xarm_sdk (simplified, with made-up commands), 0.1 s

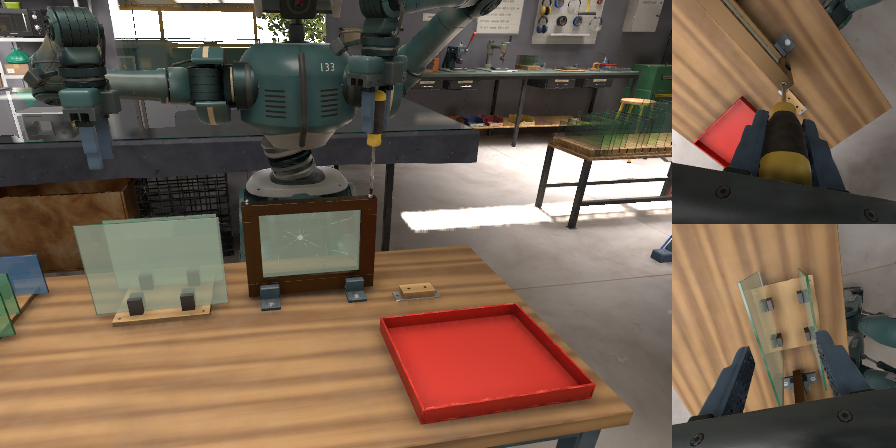R 373 -386 1072, 0 0 -100, -100 1 0, 57. L 394 108 1119, -2 -1 -100, -57 82 0, 29. Base. Camera 1179 -109 1279, -90 16 -41, 18 98 1
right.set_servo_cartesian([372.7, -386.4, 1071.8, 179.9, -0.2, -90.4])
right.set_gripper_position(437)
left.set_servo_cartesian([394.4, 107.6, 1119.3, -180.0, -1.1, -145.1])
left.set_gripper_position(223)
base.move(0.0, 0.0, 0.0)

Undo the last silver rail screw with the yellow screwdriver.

right.set_servo_cartesian([373.2, -386.4, 1072.2, 179.9, -0.2, -90.4])
left.set_servo_cartesian([395.0, 108.1, 1127.7, -180.1, -0.6, -148.9])
left.set_gripper_position(9)
base.move(-0.1, 0.0, 0.0)
